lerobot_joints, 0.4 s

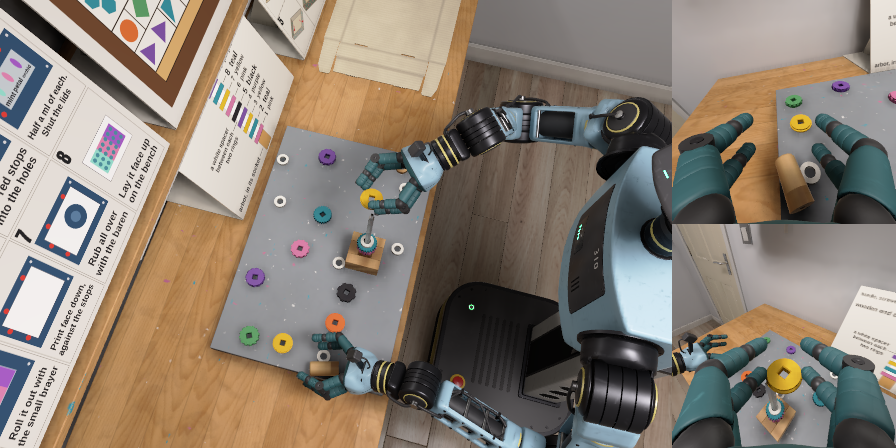R joints 35 25 -31 132 33 -74 109, 505 -17 308, 72 58 -38, 63 -78 0, 33, tips 19 -25 131, 19 25 131, -19 27 131, -19 -27 131. L joints -13 22 -3 123 1 -41 101, 537 269 98, 93 -1 -37, -8 -98 -16, 64, tips 19 40 131, 19 -40 131, -19 -41 131, -19 40 131. Torso joints 686. Base. Camera 463 433 1264, 9 -37 -93, -97 -26 1
{"right_j1.pos": 35.2, "right_j2.pos": 24.7, "right_j3.pos": -31.1, "right_j4.pos": 131.9, "right_j5.pos": 32.8, "right_j6.pos": -73.9, "right_j7.pos": 109.5, "right_grip.pos": 30, "right_thumb_x.pos": 18.6, "right_thumb_y.pos": -24.8, "right_thumb_z.pos": 130.8, "right_index_x.pos": 18.6, "right_index_y.pos": 24.8, "right_index_z.pos": 130.8, "right_middle_x.pos": -18.6, "right_middle_y.pos": 27.0, "right_middle_z.pos": 131.4, "right_ring_x.pos": -18.6, "right_ring_y.pos": -27.2, "right_ring_z.pos": 131.2, "left_j1.pos": -13.2, "left_j2.pos": 21.9, "left_j3.pos": -3.0, "left_j4.pos": 123.2, "left_j5.pos": 1.3, "left_j6.pos": -40.9, "left_j7.pos": 100.9, "left_grip.pos": 57, "left_thumb_x.pos": 18.6, "left_thumb_y.pos": 40.2, "left_thumb_z.pos": 131.1, "left_index_x.pos": 18.6, "left_index_y.pos": -39.9, "left_index_z.pos": 131.1, "left_middle_x.pos": -18.6, "left_middle_y.pos": -40.5, "left_middle_z.pos": 131.4, "left_ring_x.pos": -18.6, "left_ring_y.pos": 40.0, "left_ring_z.pos": 130.9, "t1.pos": 685.7, "forward.pos": 0.0, "left.pos": 0.0, "turn_left.pos": 0.0}

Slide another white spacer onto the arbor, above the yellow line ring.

{"right_j1.pos": 35.0, "right_j2.pos": 22.2, "right_j3.pos": -34.4, "right_j4.pos": 131.8, "right_j5.pos": 29.5, "right_j6.pos": -73.6, "right_j7.pos": 110.5, "right_grip.pos": 30, "right_thumb_x.pos": 18.6, "right_thumb_y.pos": -25.0, "right_thumb_z.pos": 130.8, "right_index_x.pos": 18.6, "right_index_y.pos": 25.1, "right_index_z.pos": 130.9, "right_middle_x.pos": -18.6, "right_middle_y.pos": 16.5, "right_middle_z.pos": 128.4, "right_ring_x.pos": -18.6, "right_ring_y.pos": -16.7, "right_ring_z.pos": 129.2, "left_j1.pos": -13.3, "left_j2.pos": 21.2, "left_j3.pos": -2.8, "left_j4.pos": 122.5, "left_j5.pos": 0.3, "left_j6.pos": -40.5, "left_j7.pos": 101.1, "left_grip.pos": 58, "left_thumb_x.pos": 18.6, "left_thumb_y.pos": 40.5, "left_thumb_z.pos": 131.1, "left_index_x.pos": 18.6, "left_index_y.pos": -40.1, "left_index_z.pos": 131.1, "left_middle_x.pos": -18.6, "left_middle_y.pos": -40.6, "left_middle_z.pos": 131.1, "left_ring_x.pos": -18.6, "left_ring_y.pos": 39.9, "left_ring_z.pos": 131.2, "t1.pos": 685.7, "forward.pos": 0.0, "left.pos": -0.2, "turn_left.pos": 0.0}
